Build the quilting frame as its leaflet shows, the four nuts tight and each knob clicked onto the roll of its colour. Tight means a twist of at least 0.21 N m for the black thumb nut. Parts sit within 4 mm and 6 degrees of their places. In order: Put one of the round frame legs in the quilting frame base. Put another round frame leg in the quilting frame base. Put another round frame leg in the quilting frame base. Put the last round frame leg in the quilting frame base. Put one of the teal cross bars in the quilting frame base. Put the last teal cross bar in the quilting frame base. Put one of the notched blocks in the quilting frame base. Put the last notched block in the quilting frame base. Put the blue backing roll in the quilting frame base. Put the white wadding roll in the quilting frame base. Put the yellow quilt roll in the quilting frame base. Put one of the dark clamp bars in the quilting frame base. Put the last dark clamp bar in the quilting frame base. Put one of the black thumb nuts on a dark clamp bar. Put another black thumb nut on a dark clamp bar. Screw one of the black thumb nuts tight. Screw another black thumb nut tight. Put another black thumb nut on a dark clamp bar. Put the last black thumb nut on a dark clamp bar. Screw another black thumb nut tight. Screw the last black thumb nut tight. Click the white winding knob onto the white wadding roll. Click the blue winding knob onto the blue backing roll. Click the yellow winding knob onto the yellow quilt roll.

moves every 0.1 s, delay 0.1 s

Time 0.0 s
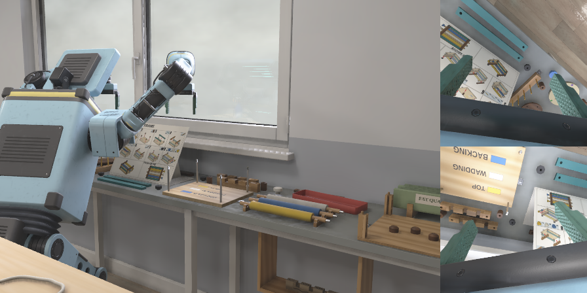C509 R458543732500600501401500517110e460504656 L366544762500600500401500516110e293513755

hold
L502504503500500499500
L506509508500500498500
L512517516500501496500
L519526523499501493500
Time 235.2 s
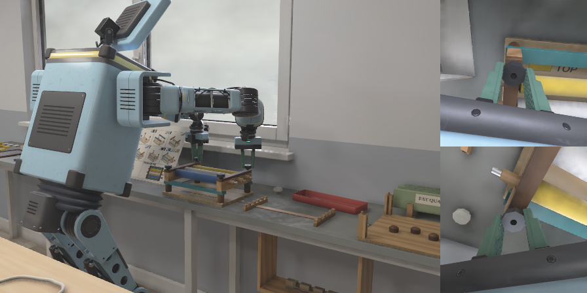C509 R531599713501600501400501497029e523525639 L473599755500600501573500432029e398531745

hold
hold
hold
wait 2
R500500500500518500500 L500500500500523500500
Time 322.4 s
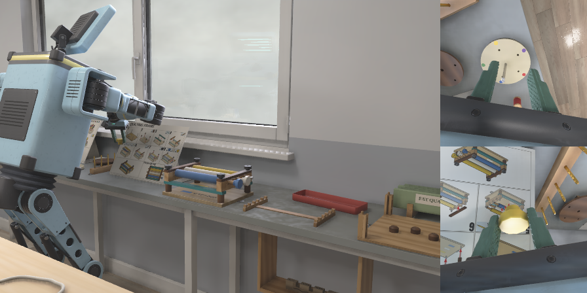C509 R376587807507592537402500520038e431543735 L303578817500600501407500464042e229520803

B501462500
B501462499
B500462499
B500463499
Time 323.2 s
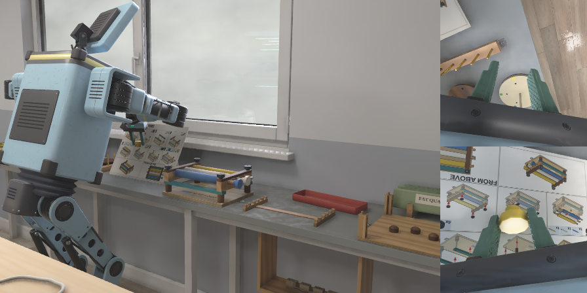C509 R403587788507593537402500520038e457544716 L330578798500600501406500465042e255520785

B500468499
B500469499
B501470499
B501471499
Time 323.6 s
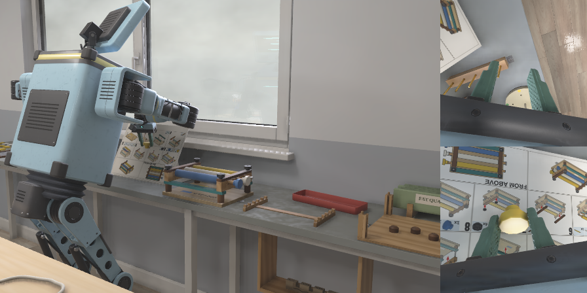C509 R413587781508592537402500521038e466543709 L340578791500600501406500465042e264520779

B500473500
B500474500
B500475500
B500477499
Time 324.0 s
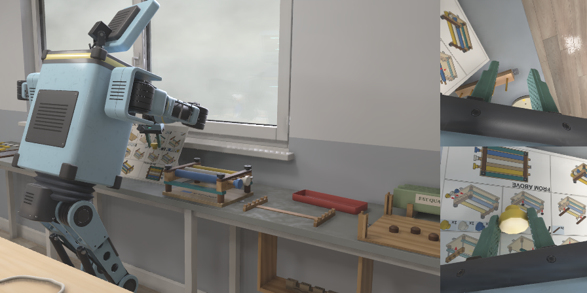C509 R424587773508592537402500521038e478543700 L351578783500600501406500465042e277520770

B500478499
B500479499
B500481500
B500483500
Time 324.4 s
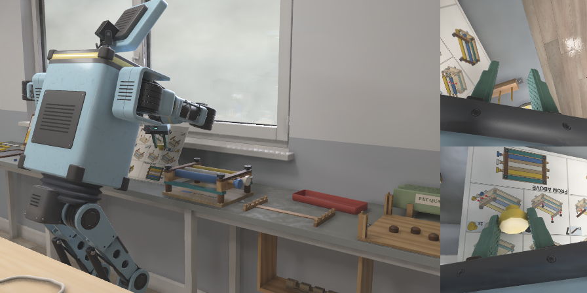C509 R432587767508593537402500521038e486544695 L359578777500600501406500465042e284520765

B500484500
B500486500
B500488500
B500489500
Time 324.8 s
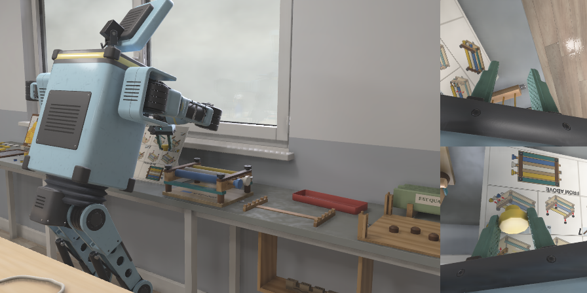C509 R438587763508592537402500521038e491543691 L365578773500600501406500465042e289520761

B500491499
B500493499
B500494500
B500496500
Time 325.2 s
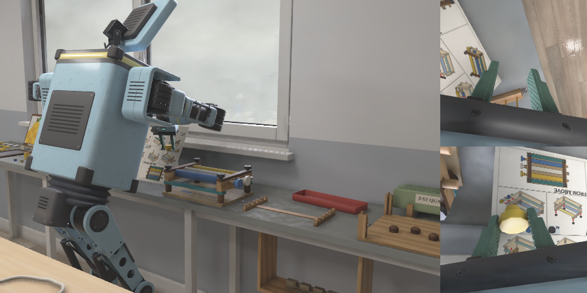C509 R441587761508592537402500521038e494543689 L368578771500600501406500465042e292520759

B500498500
hold
hold
hold
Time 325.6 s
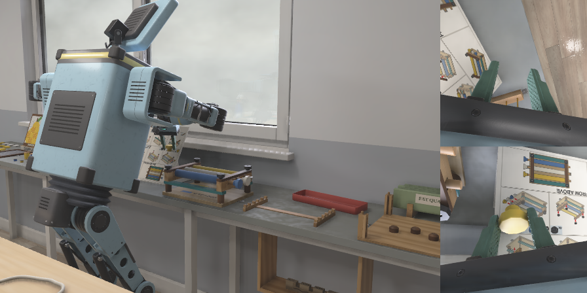C509 R442587760508593537402500521038e494543689 L368578771500600501406500465042e293520759

hold
R508501494499503503500
R517502487497507508500
R528503479495511513500
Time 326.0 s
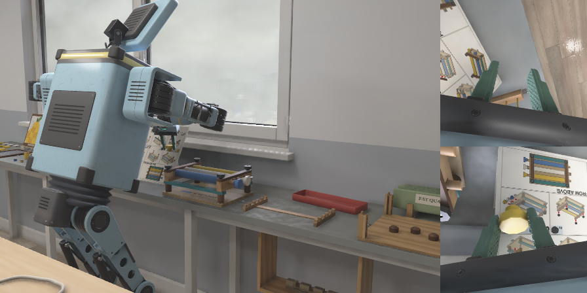C509 R444587759506593536403497524038e498545685 L368578771500600501406500465042e293520759

R538503472494515518500
R545504467492518521500e538514453
R548504464491520523500e536512448
R549503464491521523500
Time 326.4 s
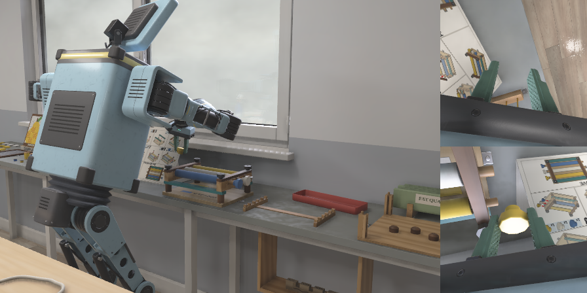C509 R461588746487595527416475548038e514551666 L368578771500600501406500465042e293520759

R550503464491520523500
R550503464491520524500
R550503464491521524500
R550502465491521523500
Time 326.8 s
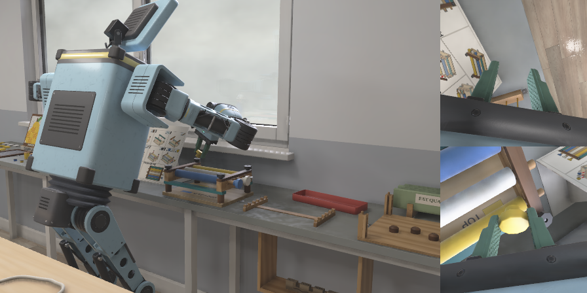C509 R484590730460589523449458575038e523555641 L368578771500600501406500465042e293520759

R551502466491520523500
R551502466491520524500e506496460
R551501467491520524500e504494465
R552500467491520523500
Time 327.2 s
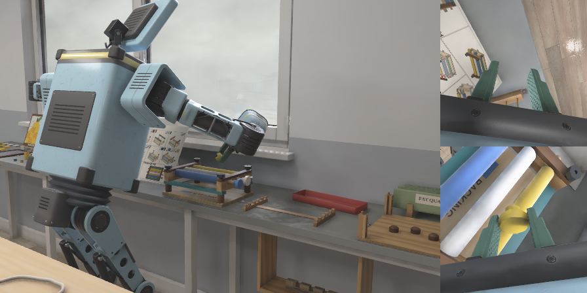C509 R503590716441576527485457589038e526555626 L368578771500600501406500465042e293520759

R551501467491520523500
R552501467491521523500
R552503469491521523500
R547510472491519522500
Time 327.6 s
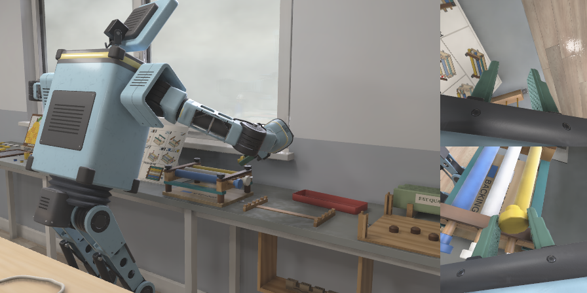C509 R530590700426554541533475591038e526554615 L368578771500600501406500465042e293520759

R540519477492517520500
R526530486494513515500
R508541497496508509500
R495538505498504504500
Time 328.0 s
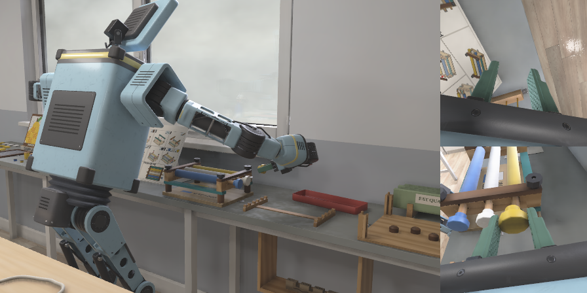C509 R545600691425538554557496582038e524559623 L368578771500600501406500465042e293520759

R491526508499501501500
R493513505
hold
hold
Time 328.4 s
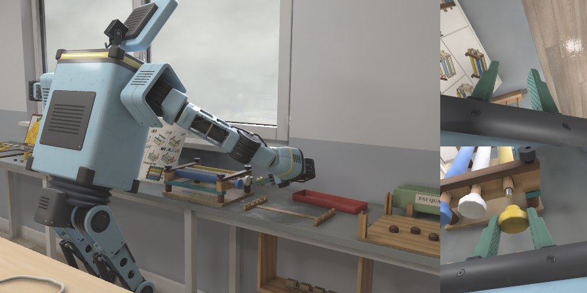C509 R542610693425537555559499581038e522562626 L368578771500600501406500465042e293520759

R497496503499499500500
R494492505
R492493505499499500500
R492496505
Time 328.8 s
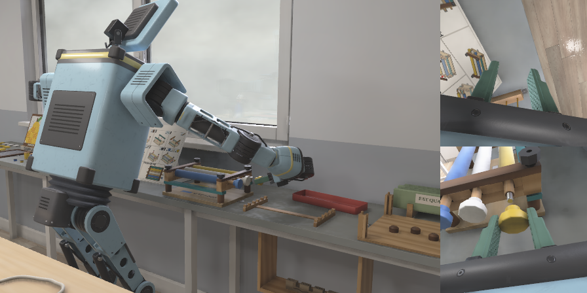C509 R541608695425538554558500581038e522562623 L368578771500600501406500465042e293520759

R493498506
R493500505500500501500e501499497
R493500504
R494500505
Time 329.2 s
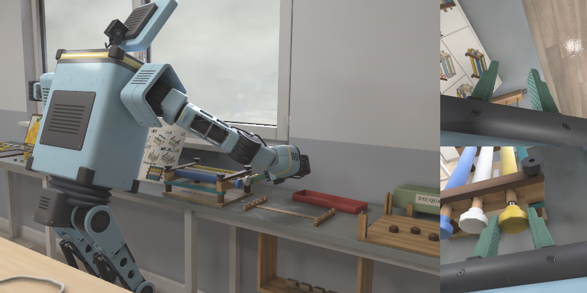C509 R537607697424537553558501582038e522562622 L368579771500600501406500465042e293520759

R496500503
hold
hold
R500500500
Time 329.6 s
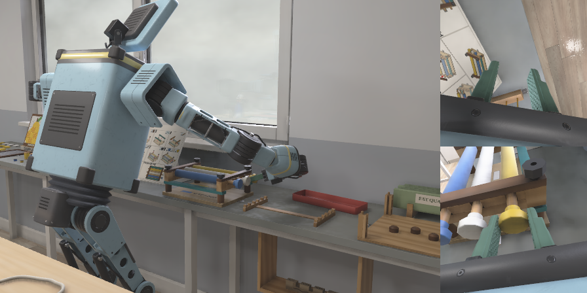C509 R536607698424537553558500582038e522562621 L368578771500600501406500465042e293520759

hold
R498500502
R495500503
R494500504
R493500505
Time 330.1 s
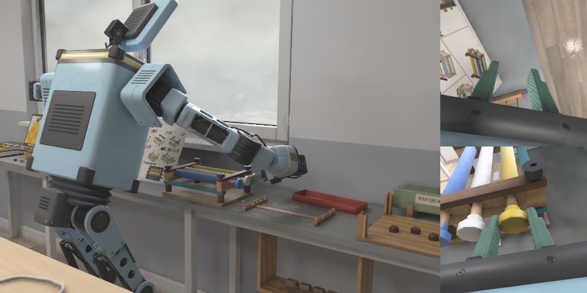C509 R535607698424537554558500581038e522562621 L369578771500600501406500465042e293520759

R492500506
R491500506
R490500507
hold
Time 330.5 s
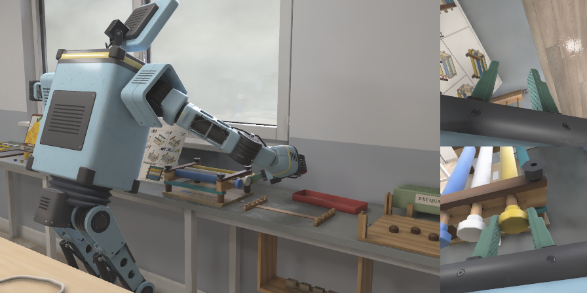C509 R535607699425538554559500581038e522562620 L369578770500600501406500465042e293520759

hold
R499500501500499500500
hold
R501500499
R503500497501499501500
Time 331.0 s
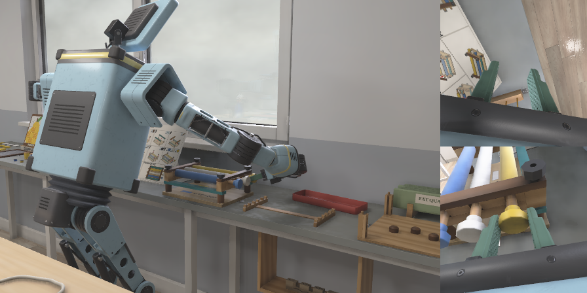C509 R535607699425538554558501581038e522562620 L368578771500600501406500465042e293520759

R504500497
hold
hold
R499500500
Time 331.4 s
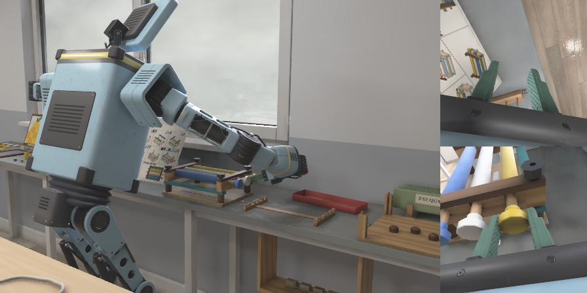C509 R536607698424537554558500581038e522562621 L368578771500600501406500465042e293520759

R497500502
hold
R498500501
hold
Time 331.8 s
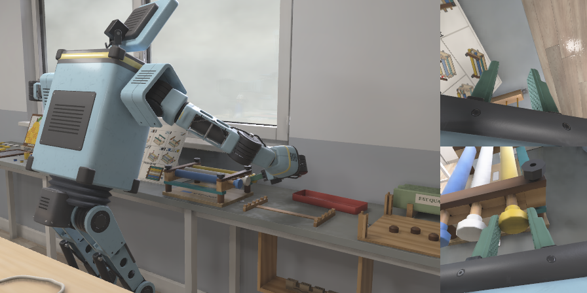C509 R535607699424537554558500581038e522562621 L369578771500600501406500465042e293520759

hold
R499500500500499500510
R499500500500499500507
hold
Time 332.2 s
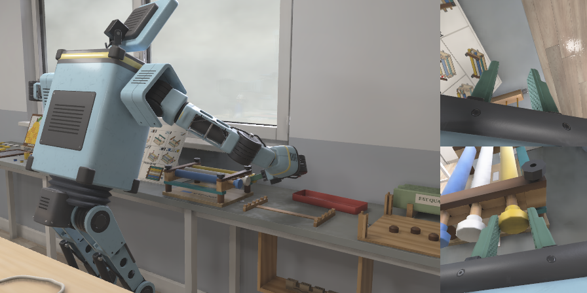C509 R535607699424537553558500582047e522562621 L368578771500600501406500465042e293520759

hold
hold
hold
R502500499
R508498495
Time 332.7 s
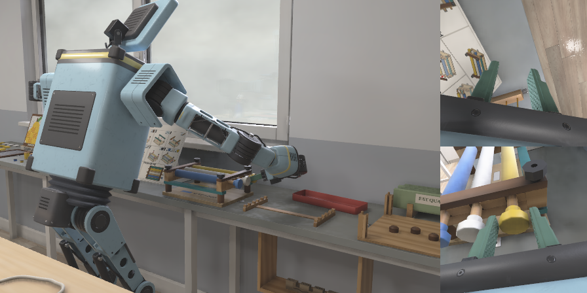C509 R535607699424537553557500582045e522562621 L368578771500600501406500465042e293520759

R515495489500500500525
R524484483
R529472480
R529464480
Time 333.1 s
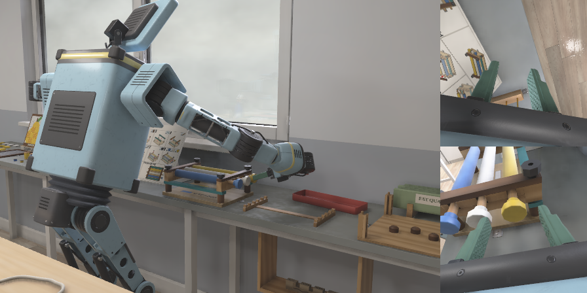C509 R543602693424537553557500582070e523560623 L368578771500600501406500465042e293520759

R525464482
R518472487
R510482493
R505491497
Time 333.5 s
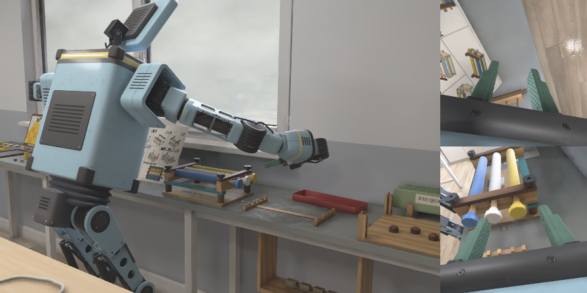C509 R553588686424537553557500582070e527551624 L368578771500600501406500465042e293520759

hold
hold
hold
hold
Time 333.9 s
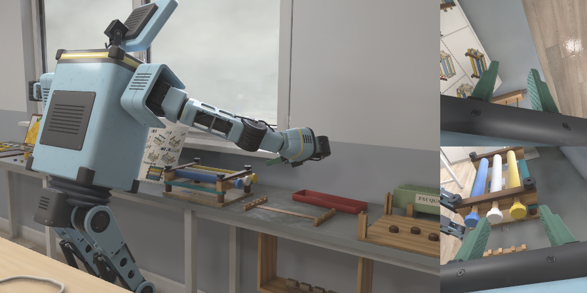C509 R553587686424537553557500582070e527551624 L368578771500600501406500465042e293520759

hold
hold
hold
hold
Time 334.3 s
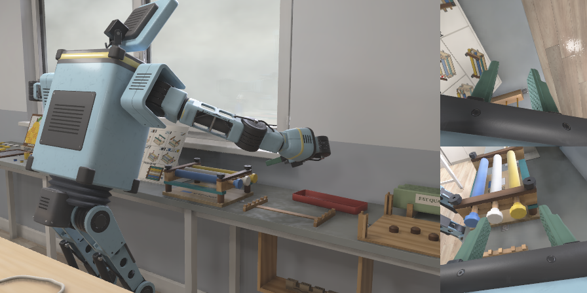C509 R553587686424537553557500582070e527551624 L368578771500600501406500465042e293520759

hold
hold
hold
hold
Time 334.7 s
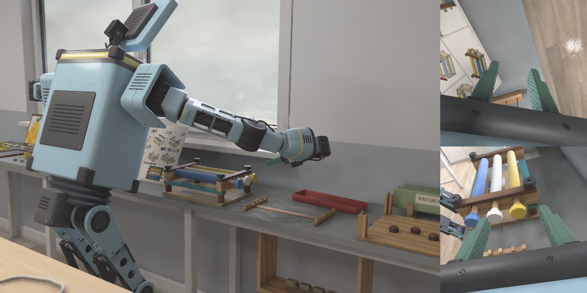C509 R553587686424537553557500582070e527551624 L368578771500600501406500465042e293520759

done
